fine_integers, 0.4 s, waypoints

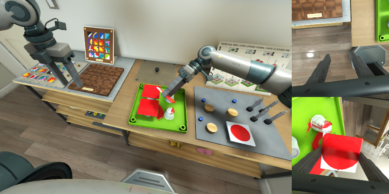R 530 -29 147, -49 59 -64, -61 29 73, 107. L 431 389 257, 0 0 -100, 0 -100 0, 60. Base. Camera 131 14 588, 63 11 -76, 17 -99 0
52953,-2885,14691,12795,-23805,-12351,10738,43084,38933,25698,31390,-33,18,6007,0,0,0

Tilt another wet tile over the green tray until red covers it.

52955,-2881,14783,2164,-24722,-9449,9928,43076,38950,25703,31400,-33,20,6008,-3,3,3
